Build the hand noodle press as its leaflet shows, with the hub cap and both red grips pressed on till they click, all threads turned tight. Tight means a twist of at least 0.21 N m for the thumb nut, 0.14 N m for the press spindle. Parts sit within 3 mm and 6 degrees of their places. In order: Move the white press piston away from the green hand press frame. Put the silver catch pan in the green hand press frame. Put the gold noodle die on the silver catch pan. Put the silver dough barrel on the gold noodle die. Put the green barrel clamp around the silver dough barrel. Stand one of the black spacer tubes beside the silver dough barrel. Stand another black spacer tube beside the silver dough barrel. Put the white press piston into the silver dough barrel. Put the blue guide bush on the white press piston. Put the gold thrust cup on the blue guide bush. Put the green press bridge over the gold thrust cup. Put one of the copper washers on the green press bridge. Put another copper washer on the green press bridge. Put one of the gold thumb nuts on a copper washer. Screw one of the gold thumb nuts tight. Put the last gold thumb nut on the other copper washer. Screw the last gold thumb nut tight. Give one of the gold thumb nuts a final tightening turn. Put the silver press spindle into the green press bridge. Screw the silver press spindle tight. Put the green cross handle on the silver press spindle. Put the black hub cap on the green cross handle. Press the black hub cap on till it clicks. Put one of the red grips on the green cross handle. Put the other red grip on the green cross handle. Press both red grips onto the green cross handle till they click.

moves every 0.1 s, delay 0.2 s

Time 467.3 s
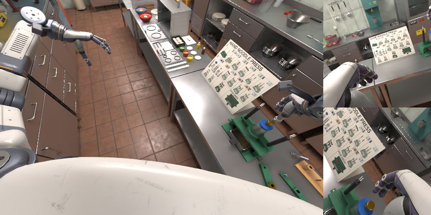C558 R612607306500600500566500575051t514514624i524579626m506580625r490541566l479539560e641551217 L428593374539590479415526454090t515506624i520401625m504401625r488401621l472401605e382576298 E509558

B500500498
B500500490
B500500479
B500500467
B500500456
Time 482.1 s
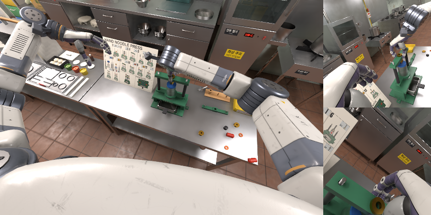C558 R515624373501600501536499593028t514525624i524568625m507568625r489542556l478542551e576580305 L428593374539590479415526454090t515506624i520401625m504401625r488401621l472401605e382576297 E509558

R500500500
hold
R500499500
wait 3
R500500500t504533488i498482495
R500502500
R500504500
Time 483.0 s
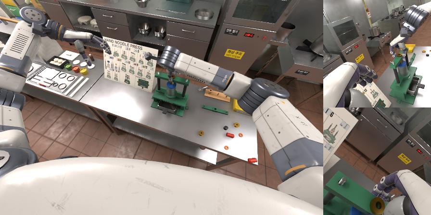C558 R515624374501600501536499593028t514525624i524568625m507568625r489542556l478542551e577580305 L428593374539590479415526454090t515506624i520401625m504401625r488401621l472401605e382576297 E509558

R500503500
R500502500
hold
hold
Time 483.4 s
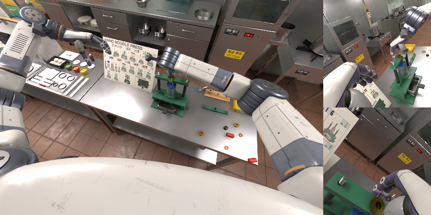C558 R515626374501600500536499593028t514525624i524567626m507568625r489542556l478542551e576580305 L428593374539590479415526454090t515506624i520401625m504401625r488401621l472401605e382576297 E509558

Rt503524492i498487496m499488495
Rt501507499i499496499m500496499
Rt500499500i500501500m500501500
Rt500497500i500503500m500503500
R500501499t500495500i500505500m500505500r500500501
Rt501492500i500509500m500510500r500498503l500499504
Rt501495500i500507500m500506500r500498506l500499503
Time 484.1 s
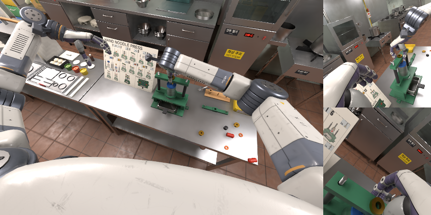C558 R515626374501600501536499593033t514522624i524570626m507570625r489542556l478542551e576580305 L428593374539590479415526454090t515506624i520401625m504401625r488401621l472401605e382576298 E509558

Rt501498500i500503500r500499504l501497504
R500498500t500501500m500499500l501498503
R500493500r500500502l501499503
R500485500
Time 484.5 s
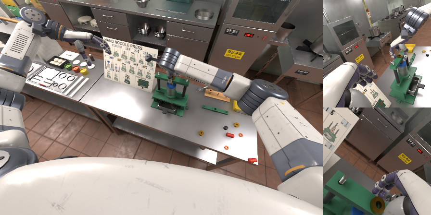C558 R515626374501600501536499593046t515516624i524577626m507577625r490540561l478539556e577581305 L428593374539590479415526454090t515506624i520401625m504401625r488401621l472401605e382576298 E509558

R500475500r500500502l501500502
R500468500r500500502
R500470501r500500502l500500502
R500479500r500500502
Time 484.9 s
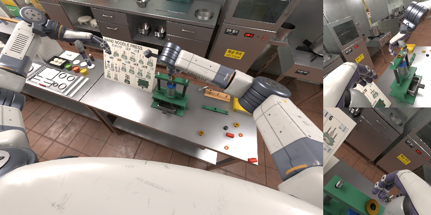C558 R515618374501600501536499593045t515517624i524577626m507576625r490540564l479539558e577577306 L428593374539590479415526454090t515506624i520401625m504401625r488401621l472401605e382576298 E509558

R500490500
R500496500
hold
hold
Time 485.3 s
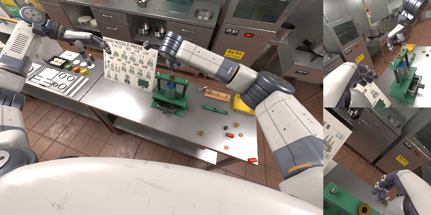C558 R515612374501600501536499593045t515517624i524577626m507576625r490540566l478539560e577575307 L428593374539590479415526454090t515506624i520401625m504401625r488401621l472401605e382576298 E509558

hold
Rt500497501i499505501m499494497
Rt500487501i496515501m498482486
Rt500478500i495520500m499471468
Rt500476498i494522497m500476460
Rt500483498i494515497m501487469
